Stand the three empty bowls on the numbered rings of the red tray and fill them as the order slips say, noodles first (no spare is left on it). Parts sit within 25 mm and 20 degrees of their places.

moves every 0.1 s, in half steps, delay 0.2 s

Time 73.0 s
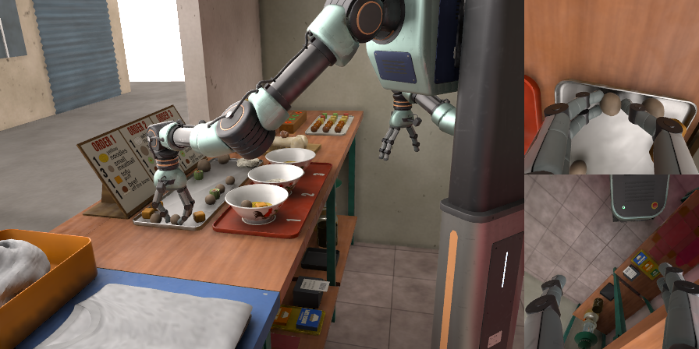C519 R610612620500600500411500453126t500425646i512574647m488574647e644579552 L431625535500600500401500517023t500521645i512481646m488480646e487552481

L508466499
L523444504500498500500
L542430507500494500500
L565430511500488500500
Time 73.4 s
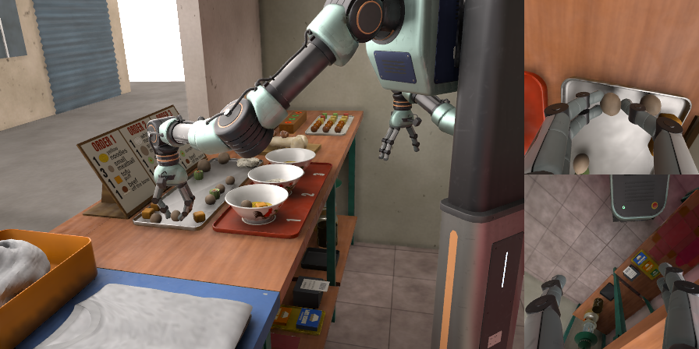C519 R610612620500600500411500454126t500425646i512574647m488574647e644579552 L432620536500600500401500517023t500521645i512481646m488480646e487551479

L583442516500482500500i500503499m500503499
L595456518501480498500t500496499
L602464519501480498500i500504499m500504499
L606472520500478497500
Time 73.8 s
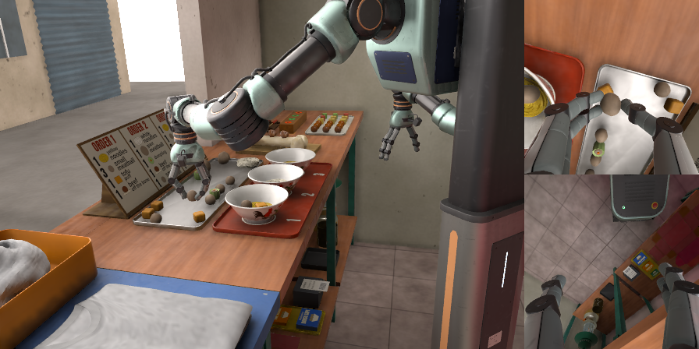C519 R611612620500600500411500454126t500425646i512574647m488574647e644579552 L447607539499600500400499507023t500521645i512481646m488480646e484544470

L604480521498478499500
L596494520500480500500i500502499m500503499
L589512519501482498500t500498500i500502500m500502500
L569532515501488498500
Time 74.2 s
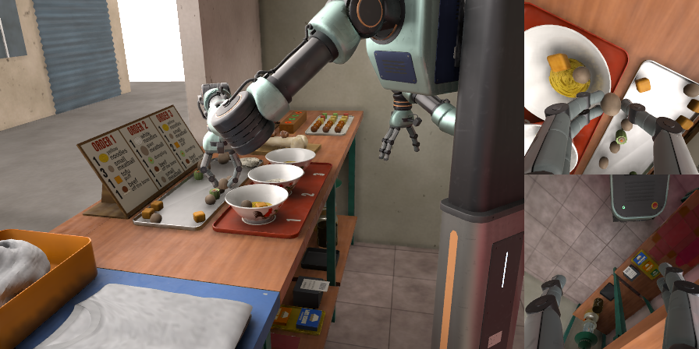C519 R610612620500600500411500454126t500425646i512574647m488574647e644579552 L469602543499600500400499492022t500520645i512482646m488481646e487545466

L550546509498492499500
L529546504t500496499m500503499
L514542502500500500500
L506530500
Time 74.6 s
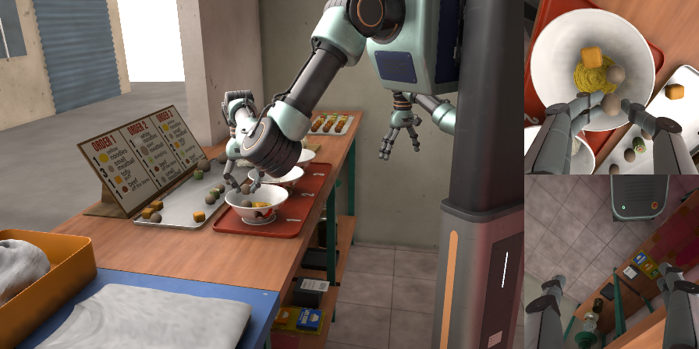C519 R611612620500600500411500453126t500425646i512574647m488574647e644579552 L482610546500600499401500483022t500521645i512482647m488480647e500559469

L503520500t500497499
L501510498t500499500i500501500m500501500
Lt500501500i500499500m500499500
Lt500502500i500498500m500498500
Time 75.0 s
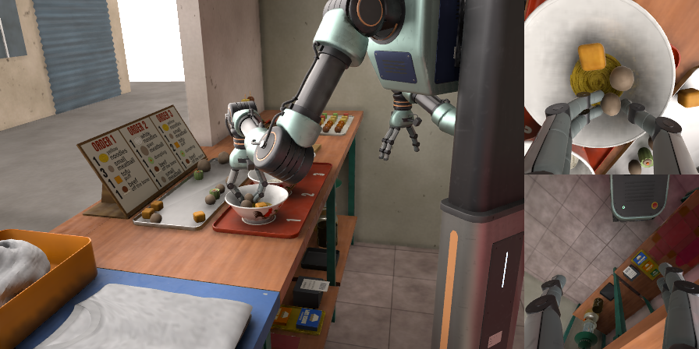C519 R610612620500600500411500454126t500425646i512574647m488574647e644579552 L483616546500600500401500484022t500520645i512482647m488481646e506564471

Lt500504500i500496500m500496500
Lt500505500i500495500m500495500
Li500495500
hold
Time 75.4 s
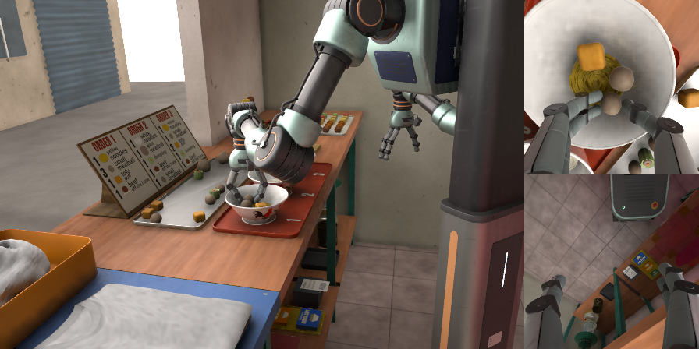C519 R611612620500600500411500454126t500425646i512574647m488574647e644579552 L482617546500600500401500484028t500523646i512479647m488478647e506564471

hold
hold
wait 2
L501480498
L494462498t500504500i500496500m500496500
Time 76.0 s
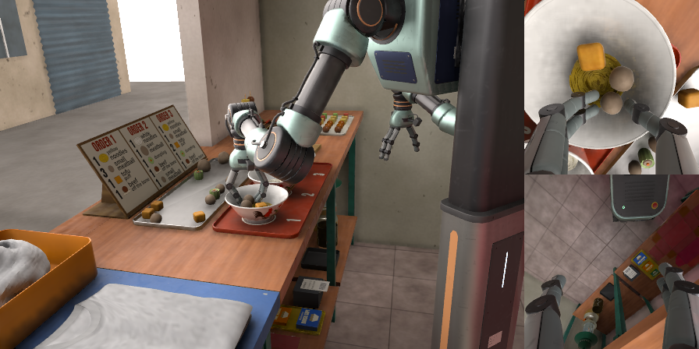C519 R611612620500600500411500454126t500425646i512574647m488574647e644579552 L482616546500600500401500484035t500526646i512475647m488475647e506564471

L473446495498496499500
L447440491496490499500
L421454487491484495500
L405476484487478494500
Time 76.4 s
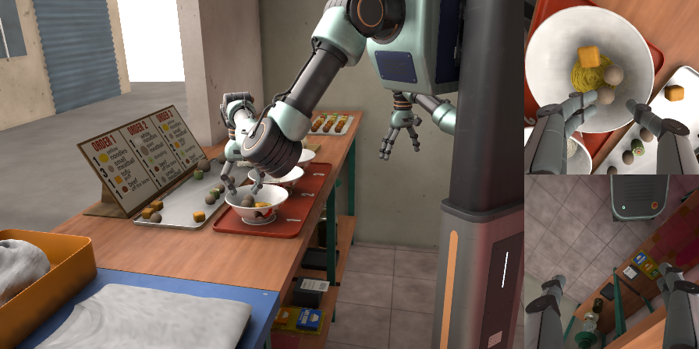C519 R611612620500600500411500454126t500425646i512574647m488574647e644579552 L478608545500600499402500482041t500530646i512472647m488471647e500559470

L398496484485474495500
L404514486485474495500
L424528487487480497500
L448538490490486499500
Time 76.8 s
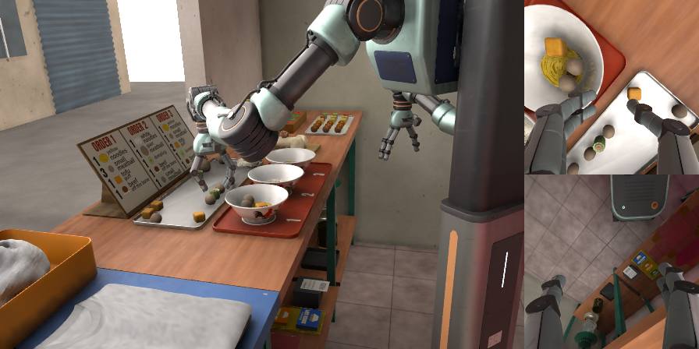C519 R610612620500600500411500454126t500425646i512574647m488574647e644579552 L458605542506599490406502465042t500530646i512471647m488471647e489552475

L474536493493492502500
L493526496497496503500
L500514497
hold
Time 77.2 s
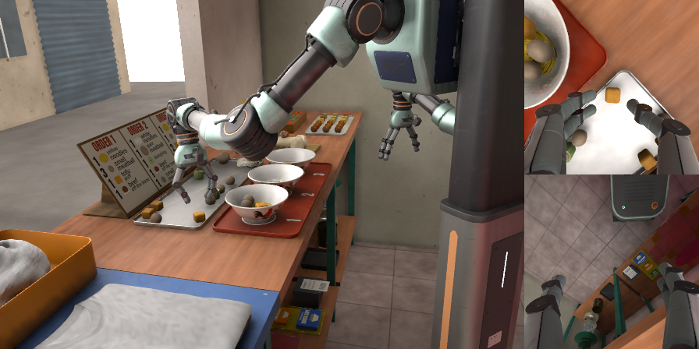C519 R610612620500600500411500453126t500425646i512574647m488574647e644579552 L447612541508598484410501456042t500530646i512471647m488471647e489555485

L503498500
hold
L503500500
L503510500500506500500
L503524500500510500500
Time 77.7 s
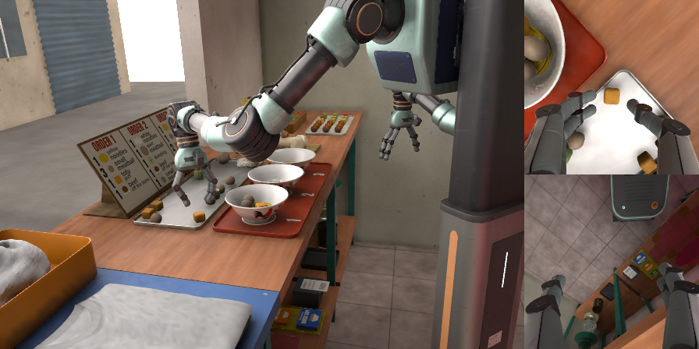C519 R610612620500600500411500454126t500425646i512574647m488574647e644579552 L447613540508598484410500456042t500530646i512471647m488471647e490555485

L502536501
L503540500500502500500t500496500i500505500m500505500
L503532500t500488500i500512500m500512500
L503520500t500497499i500503499m500503499
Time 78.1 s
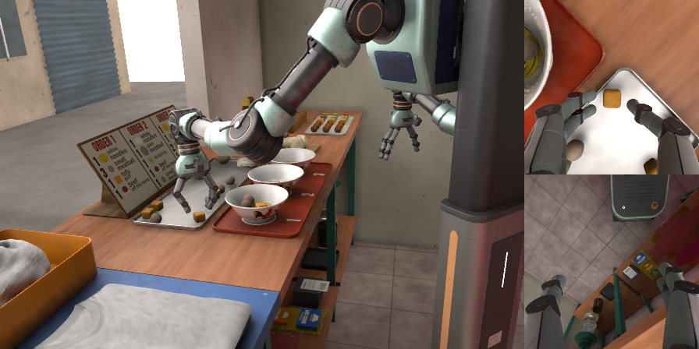C519 R610612620500600500411500454126t500425646i512574647m488574647e644579552 L447620541507598484408500460042t500530646i512471647m488471647e492557487

L501506498t500498500i500503500m500503500
Lt500498500i500502500m500502500
Lt500494499i500506499m500505499
hold
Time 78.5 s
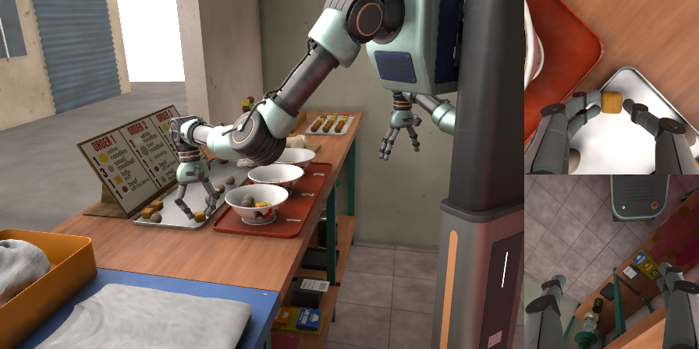C519 R610612620500600500411500454126t500425646i512574647m488574647e644579552 L447624541507598484408500460030t500524645i512477647m488477647e493559489

L503498500
hold
hold
hold
L503480500
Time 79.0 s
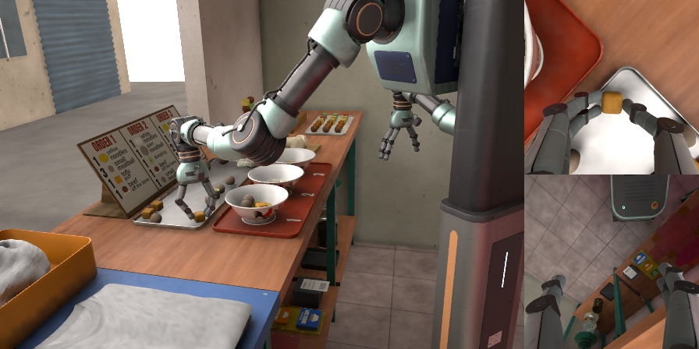C519 R610612620500600500411500454126t500425646i512574647m488574647e644579552 L447624541507598484408500460026t500522645i512479647m488479646e493559489

L506460502502500501500
L514438512505498504500
L524422524509494505500
L543424542513482506500
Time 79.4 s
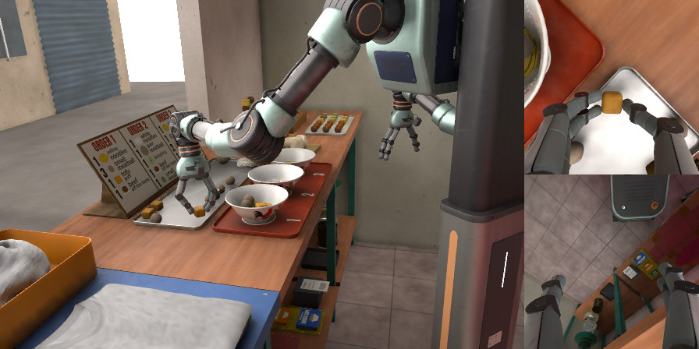C519 R610612620500600500411500454126t500425646i512574647m488574647e644579552 L448619541506599485408500460026t500522645i512479647m488479646e492558487

L558438558515470505500
L566456570516460503500
L568472577516456500500
L571484580515454497500
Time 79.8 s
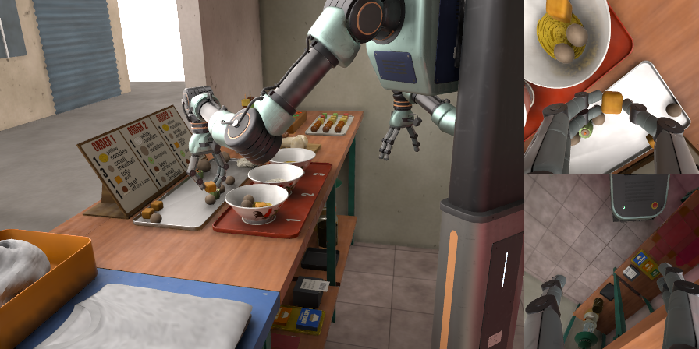C519 R611612620500600500411500454126t500425646i512574647m488574647e644579552 L457604552504600495416500446026t500522645i512479647m488479646e491556484

L573488581515454495500
L574488580514454493500
L573488578511454491500
L574488580508452488500
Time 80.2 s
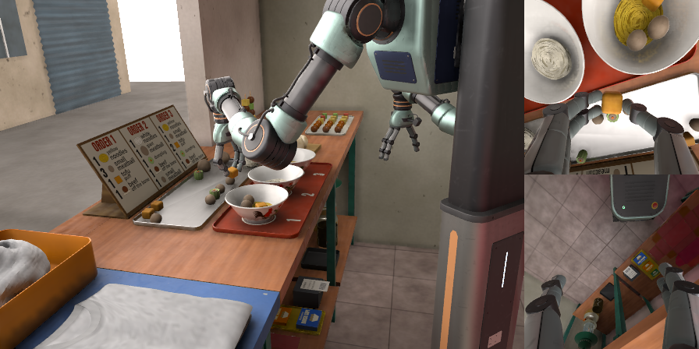C519 R610612620500600500411500453126t500425646i512574647m488574647e644579552 L472601569505600507439509422026t500522645i512479647m488479646e499564494

L571488580505454485500
L571488580503456484500
L570488578500456482500
L573488581497456479500
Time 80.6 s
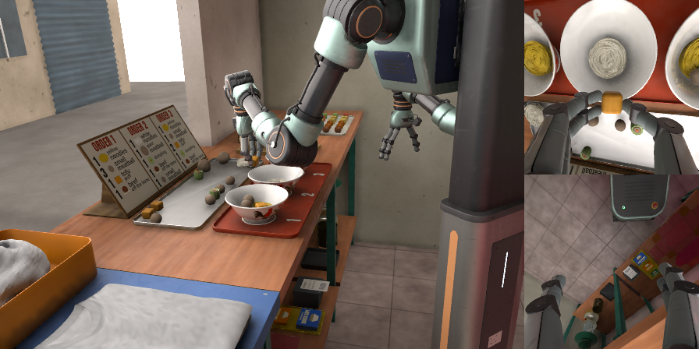C519 R611612620500600500411500453126t500425646i512574647m488574647e644579552 L488599587511598515470518406026t500522645i512479647m488479646e512570510

L571490583494456479500
L570492581491456479500
L568498577490458478500
L565514572489466480500
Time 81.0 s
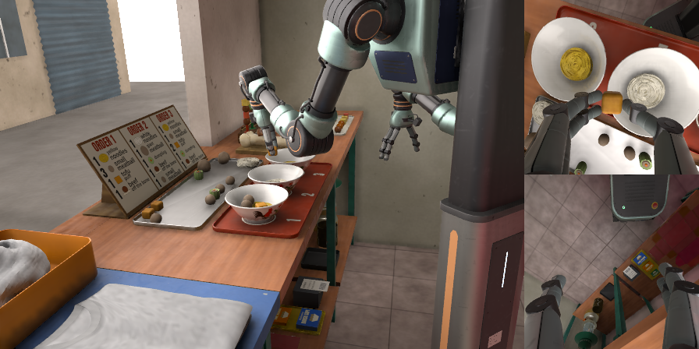C519 R611612620500600500411500453126t500425646i512574647m488574647e644579552 L503597605520597517505516401026t500522645i512479647m488479646e525570527

L559530566487472481500
L540546548489482488500
L528556532492492491500
L515554516497498495500
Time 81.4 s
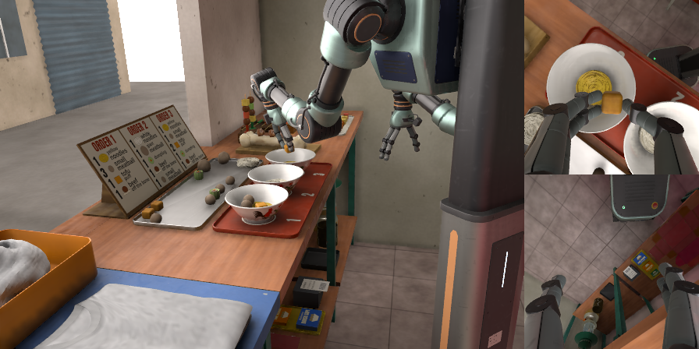C519 R611612620500600500411500453126t500425646i512574647m488574647e644579552 L516602620530594513530504405026t500522645i512479647m488479646e532564541

L508544507498498499500i500503499m500502500
L503532500t500499500i500501500m500501500
L501522498t500501500i500499500m500499500
L500510497t500502500i500498500m500498500
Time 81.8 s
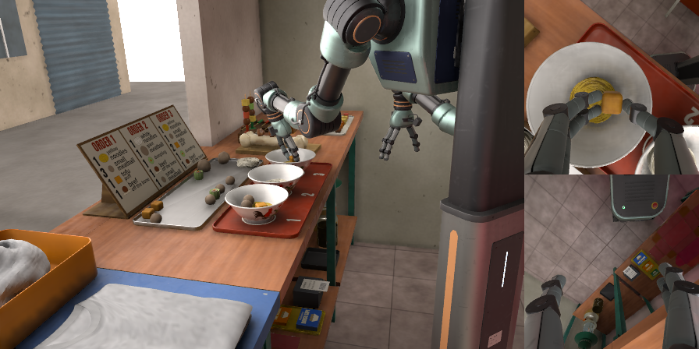C519 R611612620500600500411500454126t500425646i512574647m488574647e644579552 L519613623533594510532499405026t500522645i512479647m488479646e532561544

Lt500503500i500496500m500496500
Lt500503500
Li500497500
L501498498
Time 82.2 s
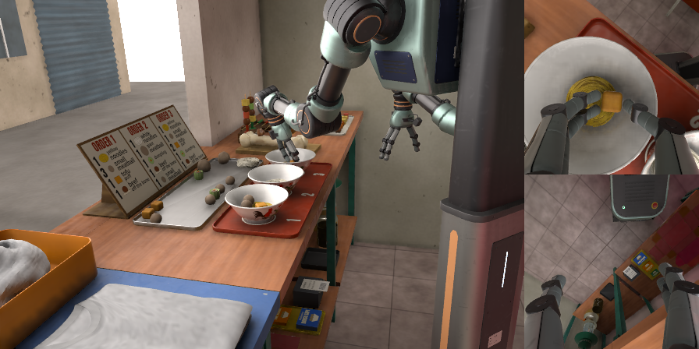C519 R611612620500600500411500454126t500425646i512574647m488574647e644579552 L519615623532594511532500405032t500525646i512476647m488476647e533562544

hold
L501494498
L498480496
L491462492t500501500i500499500m500498500
L469446481502502501500
L446442467502504501500t500501500
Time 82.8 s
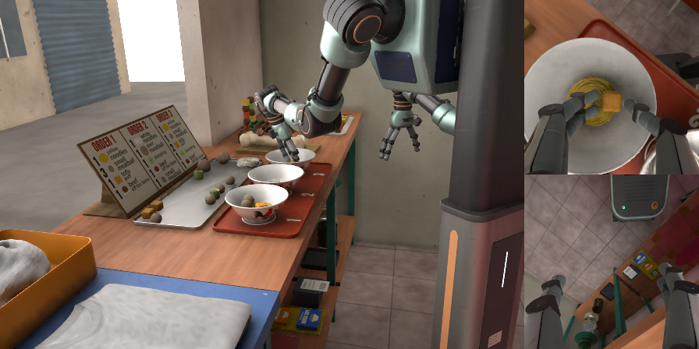C519 R611612620500600500411500454126t500425646i512574647m488574647e644579552 L519614623532594511532500405035t500527646i512474647m488475647e533562544

L427456456500506506500
L412474448502510510500
L406490443504514514500
L406498443503518515500
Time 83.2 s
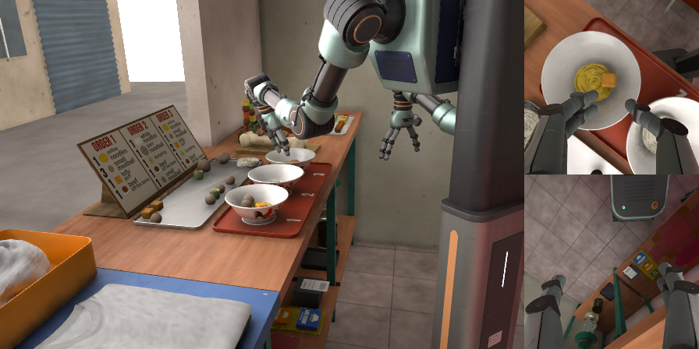C519 R611612620500600500411500454126t500425646i512574647m488574647e644579552 L509603618531595511530501405037t500528646i512474647m488473647e526562541

L408502444501518517500
L406502443501518517500
L408502444501518517500
L408502447501518517500
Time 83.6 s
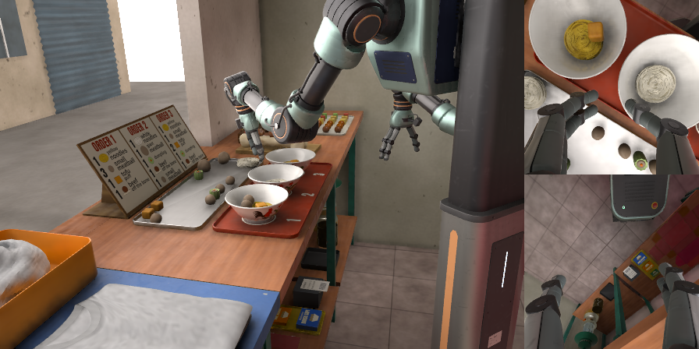C519 R611612620500600500411500454126t500425646i512574647m488574647e644579552 L488603606521597510518506402037t500528646i512474647m488473647e515563533

L405502445500520518500
L408502444500520518500
L408502444500518518500
L408502444500518516500
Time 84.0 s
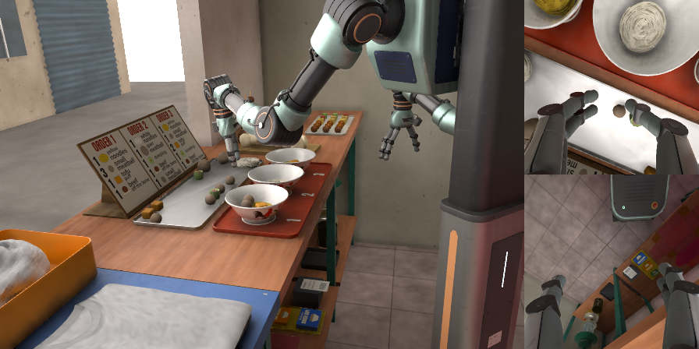C519 R611612620500600500411500454126t500425646i512574647m488574647e644579552 L468603595510599508503508400037t500528646i512474647m488473647e504561524

L406500443498518517500
L408500444498518517500
L408502444496518517500
L409502446496518517500
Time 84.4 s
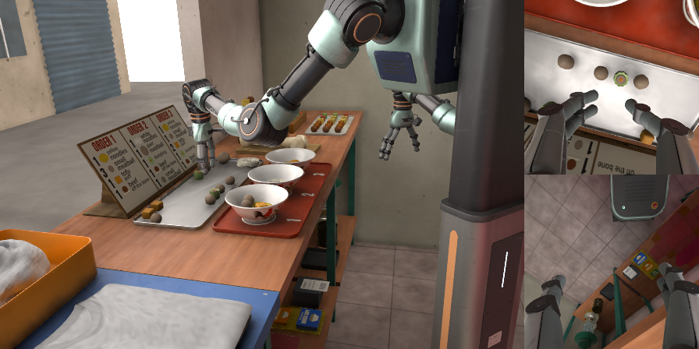C519 R611612620500600500411500454126t500425646i512574647m488574647e644579552 L447604583499600507488507401037t500528646i512474647m488473647e495558516

L409506446497518516500
L415512448498516514500
L427520456498510511500
L443526465499506507500
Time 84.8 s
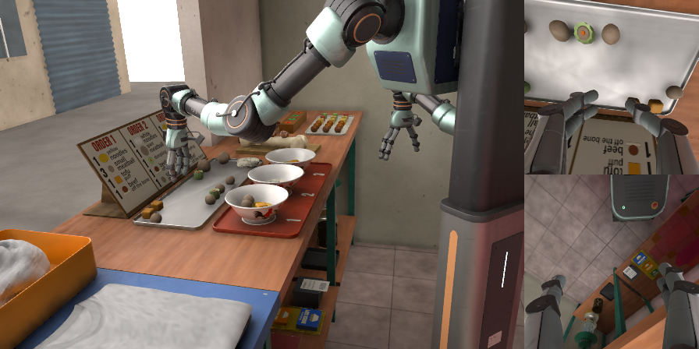C519 R611612620500600500411500453126t500425646i512574647m488574647e644579552 L426606572489599506474503403037t500528646i512474647m488473647e488553511

L467526480
L487522491
L498514496499500502500
hold
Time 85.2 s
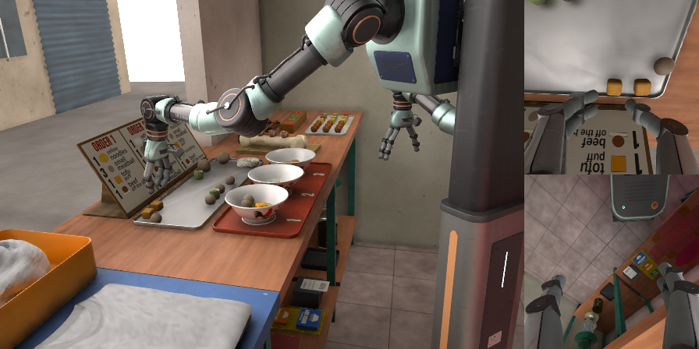C519 R610612620500600500411500454126t500425646i512574647m488574647e644579552 L413611564484599506469501405037t500528646i512474647m488473647e485549511

hold
L503510500502506501500
L504526498502510501500
L504538498500508500500
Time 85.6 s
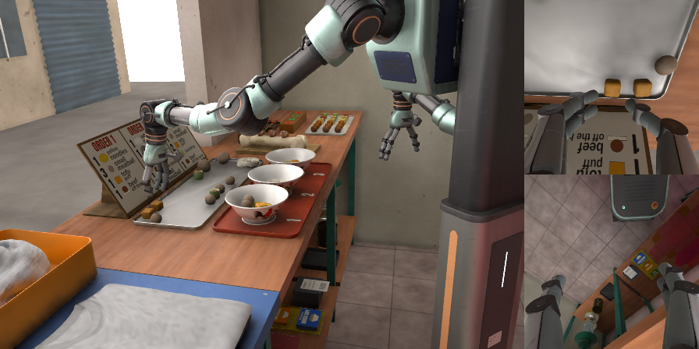C519 R611612620500600500411500453126t500425646i512574647m488574647e644579552 L413613564484599505469500405037t500528646i512474647m488473647e485549512

L504538498t500496500i500505500m500504500
L503530500t500495500i500506500m500510500
L503520500t500495500i500506500m500505500
Lt500495500i500506500m500505500
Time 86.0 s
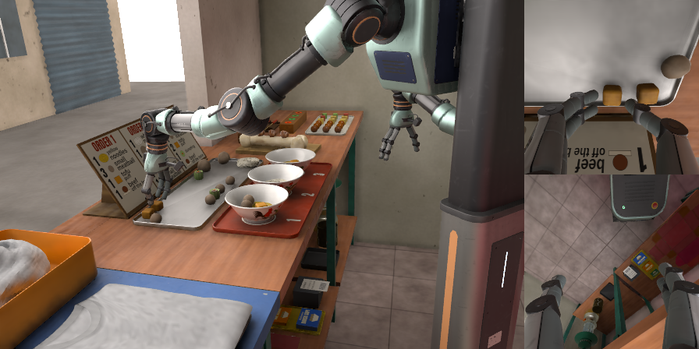C519 R610612620500600500411500453126t500425646i512574647m488574647e644579552 L413621564484599506464500407036t500527646i512474647m488473647e486549514

L504500498t500498499i500502499m500501499
Lt500496499i500503499m500504499
hold
Lt500495499i500504499m500504499
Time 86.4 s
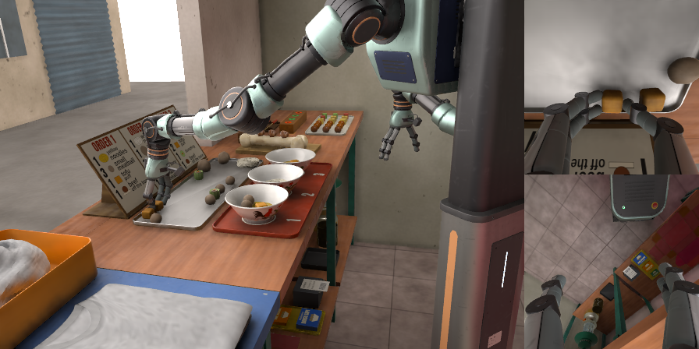C519 R611612620500600500411500453126t500425646i512574647m488574647e644579552 L413624564484598506464500407027t500523646i512479647m488479647e486549515

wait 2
L505482497
L510466495
L521448491
L536438489
